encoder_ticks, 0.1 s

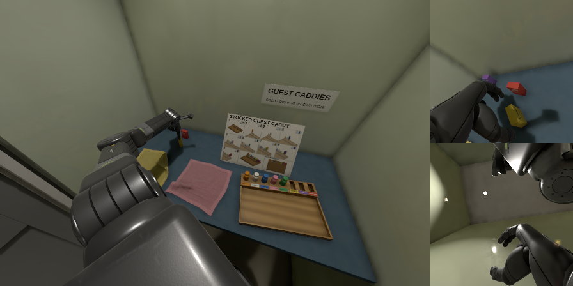R joints -37 12 9 139 13 56 -17, 241 -260 443, 83 -10 55, -52 24 82, 50, tips 15 14 124, 24 79 125, 6 80 125, -10 40 66, -22 39 59. L joints 3 68 -1 63 41 -55 52, 353 760 101, 0 0 -100, -41 -91 0, 68, tips 15 -4 125, 24 -88 126, 6 -87 125, -10 -40 66, -21 -39 60. Torso joints 389. Base. Head 48 43. Camera 44 64 687, 49 55 -68, 74 -67 0
1627,2190,2149,3634,2197,2689,1860,50,15,14,124,24,79,125,6,80,125,-10,40,66,-22,39,59,2080,2820,2034,2761,2512,1419,2634,68,15,-4,125,24,-88,126,6,-87,125,-10,-40,66,-21,-39,60,389,0,0,2048,2594,2533

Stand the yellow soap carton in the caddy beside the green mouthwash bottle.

1627,2190,2149,3634,2197,2689,1860,50,15,14,124,23,79,125,6,80,125,-10,40,66,-21,39,59,2107,2786,2012,2723,2485,1449,2628,62,15,-7,125,24,-83,126,6,-82,125,-10,-40,66,-21,-39,59,389,0,0,2048,2593,2533
